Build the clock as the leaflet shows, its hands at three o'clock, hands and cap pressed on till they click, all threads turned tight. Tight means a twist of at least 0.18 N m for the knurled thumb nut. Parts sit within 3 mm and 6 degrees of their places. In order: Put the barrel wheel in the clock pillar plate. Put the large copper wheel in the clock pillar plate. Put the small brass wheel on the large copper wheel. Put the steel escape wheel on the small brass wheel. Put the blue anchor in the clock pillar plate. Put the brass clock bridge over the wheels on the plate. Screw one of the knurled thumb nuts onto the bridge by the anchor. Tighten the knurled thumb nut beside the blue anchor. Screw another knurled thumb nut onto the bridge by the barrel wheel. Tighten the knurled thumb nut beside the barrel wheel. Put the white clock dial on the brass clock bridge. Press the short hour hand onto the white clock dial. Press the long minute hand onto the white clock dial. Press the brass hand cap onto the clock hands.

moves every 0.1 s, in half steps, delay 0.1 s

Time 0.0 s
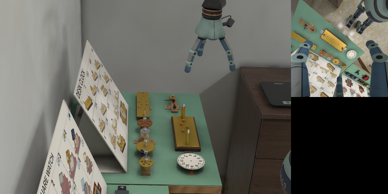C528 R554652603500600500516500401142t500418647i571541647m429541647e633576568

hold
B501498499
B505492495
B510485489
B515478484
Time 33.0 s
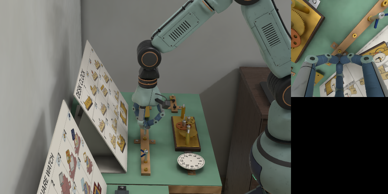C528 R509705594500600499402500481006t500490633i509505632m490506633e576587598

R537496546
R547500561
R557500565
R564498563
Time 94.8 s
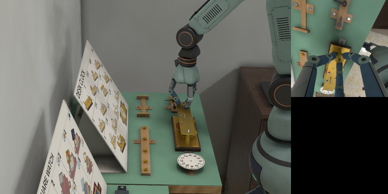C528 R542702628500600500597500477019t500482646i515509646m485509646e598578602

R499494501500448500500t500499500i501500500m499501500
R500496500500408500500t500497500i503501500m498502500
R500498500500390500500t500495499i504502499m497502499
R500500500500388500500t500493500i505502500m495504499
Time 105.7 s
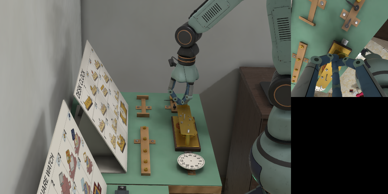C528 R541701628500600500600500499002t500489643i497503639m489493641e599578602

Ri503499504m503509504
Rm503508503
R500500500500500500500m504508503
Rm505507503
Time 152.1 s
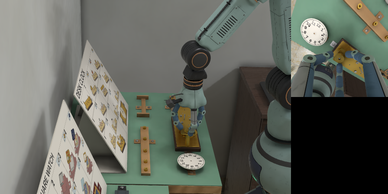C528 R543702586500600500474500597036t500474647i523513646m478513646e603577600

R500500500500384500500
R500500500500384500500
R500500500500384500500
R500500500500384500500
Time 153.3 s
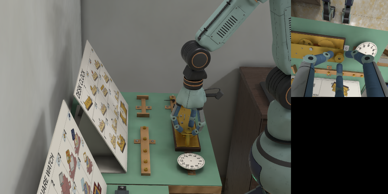C528 R543702585500600500474500403036t500474647i523513646m477513647e603577600

R500500500500382500500
R500500500500386500500
R500500500500384500500
R500500500500384500500
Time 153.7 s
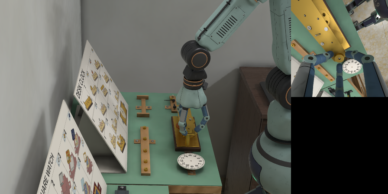C528 R543702585500600500557500418036t500474647i523513646m477513647e603577599

R500500500500384500500
R500500500500392500500
R501500501500434500500
R501500501500474500500
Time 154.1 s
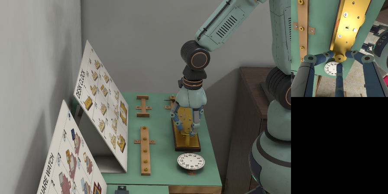C528 R543702585500600500599500484036t500474647i523513646m477513647e602577599

R500500500
hold
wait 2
R500502500
hold
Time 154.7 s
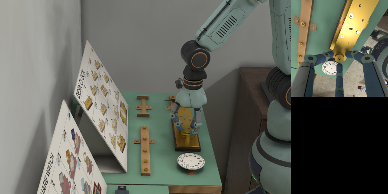C528 R543702586500600500599500489036t500474647i523513646m477513647e602577599

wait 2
Rt500506500i496498500m504497500
hold
Rt500506500i496498500m505497500
Rt500506500i496498500m505497500
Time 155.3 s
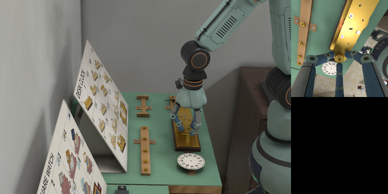C528 R543702586500600500599500489029t500478647i520511647m480511647e602577599

Rt500504500i496498500m505498500
Rt500500499i496498500m503499500
Rt500506497i495497498m506496497
Rt500515493i485491492m516491491
Rt500522489i477487485m524486484
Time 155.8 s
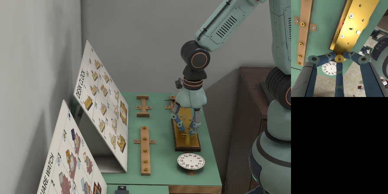C528 R543702586500600500599500489022t500481647i517509647m483509647e602577599

Rt500517492i482490489m519489488
R501500501500524500500t500517492i481489489m520488488
R501500501500568500500t500516492i482490489m519489489
R500500500500598500500t500517492i481489489m520488488
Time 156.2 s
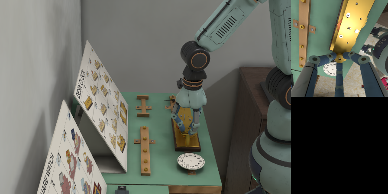C528 R543702586500600500597500475020t500483647i516509646m484509646e602577599

R501500499500604500500t500519491i479488487m522487486
R501500499500608500500t500521489i476486484m525486484
R500500500500608500500t500522488i475486483m526485483
R500498500500608500500
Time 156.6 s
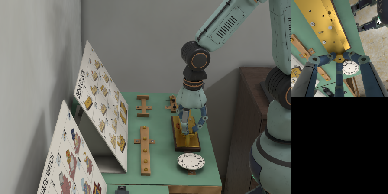C528 R543702586500600500550500413020t500483647i516509646m484509646e602577599

R501498499500608500500
R501500499500608500500
R500498500499608499500
R500498500499608499500
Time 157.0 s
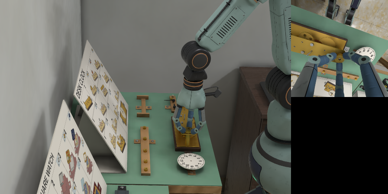C528 R543702586500600500471500404019t500483646i516509646m484509646e602577599

R500498500500608500500
R501498499500608500500
R499498499500606500500
R499498499500606500500
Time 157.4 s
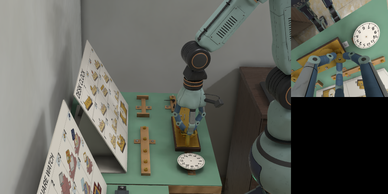C528 R543702586500600500411500454019t500483646i515509646m484509646e602577599

R500498500500608500500
R500498500500608500500
R500498500500606500500
R500498500500608500500
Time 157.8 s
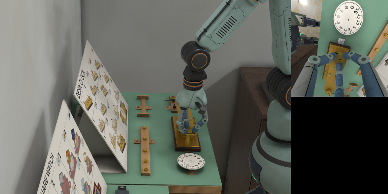C528 R543702586500600500406500533019t500483646i516509646m484509646e602577599

R500498500500608500500t500516492i481490489m519488488
R500498500500582500500i481491490m518488489
R500498500500540500500i480494490m516486489
Ri478494488m516483488
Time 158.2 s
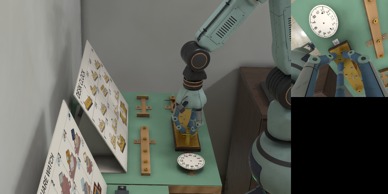C528 R543702586501600500446500584020t500483646i518506646m487512646e602577599

R500498500500502500500t500519491i475493486m518481486
Rt500521489i473492484m520479484
Ri471492483m521478483
hold
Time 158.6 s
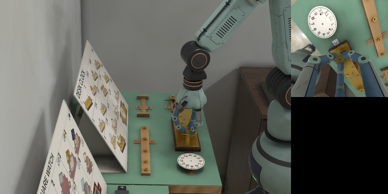C528 R543702585501600500448500585019t500483646i517506646m487511646e602577599

hold
R499496501
Ri471493483m520477483
hold
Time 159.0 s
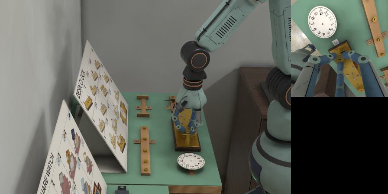C528 R543702585501600500448500585019t500483647i517506646m486511646e602577599

hold
R499498501501544501500
R499498501501578501500
R499496501500560500500
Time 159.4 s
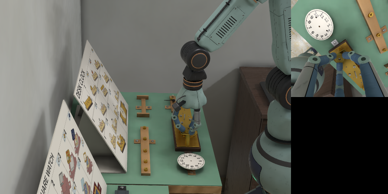C528 R543702586500600500466500594019t500483647i516507646m485509646e602577599

R499498501500524500500
hold
hold
R497498503500518500500
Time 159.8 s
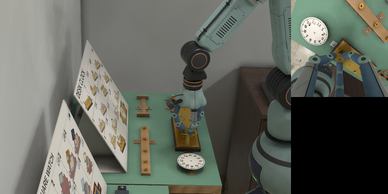C528 R543702586500600500483500599019t500483647i516507646m485509646e602577599

R497498503500530500500i471494483m521478482
R497498503499522501500
R497498503499510501500
hold
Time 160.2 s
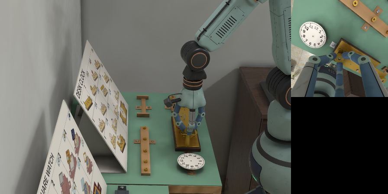C528 R543702586500600500496501600019t500483647i516507646m485509646e602577599

hold
Rt500512495i486495493m512490493
Rt500501500i500499500m501500500
Rt500498500i502501500m498501500
Rt500496500i503503500m496501500
Rt500490499i508507500m491504500
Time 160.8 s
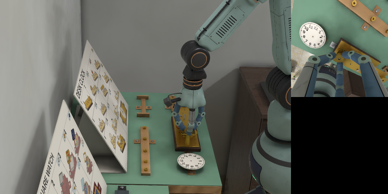C528 R543702586500600499497501600023t500480648i517507646m484511647e602577599

R500500500t500477498i518512500m480511499
Rt500481499i516511501m483509500
Rt500489500m489506500
Rt500498500
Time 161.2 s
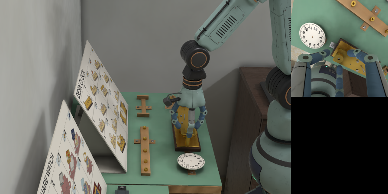C528 R543702586500600500498500600059t500460646i531517646m468519647e602577599

hold
R500494500
R500484500
R501474499500486500500
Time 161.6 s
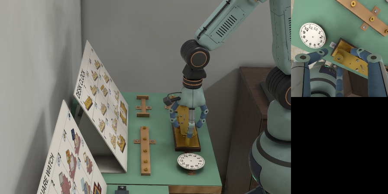C528 R543701586500600500498500600066t500458647i535520647m465520647e603577600

R501466499500462500500
R501470490500440500500
R501482472500426500500
R502492453501420499500
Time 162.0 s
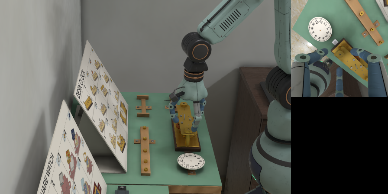C528 R543694584500600500465500594066t500458646i535520647m465520647e607576601

R502498440500420500500
R503500433500420500500
R505502432500420500500
R504510436499420499500
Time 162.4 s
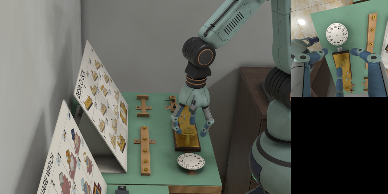C528 R544694571500600501417499556066t500458646i535520647m465520647e605576600

R501526448499420499500
R501538463499432499500
R500540482497454500500
R501530496499474501500
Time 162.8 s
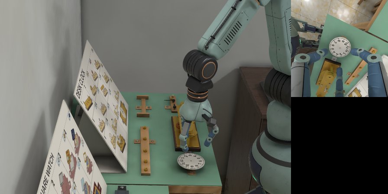C528 R544700561501600501400500506066t500458646i535520647m465520647e598578596

R501514501500490500500
hold
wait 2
Rt500494502i506503501m495503501
Rt500482504i517510503m483510503
